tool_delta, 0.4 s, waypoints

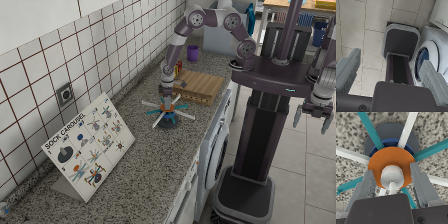R -1 848 1220, -1 100 0, -5 0 100, 56. L 567 691 838, 0 100 0, -92 0 39, 94. Base. Camera 971, 0 59 80, 100 0 0

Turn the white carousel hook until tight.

R500500500500500398500 L499500500500500500500 B500500500
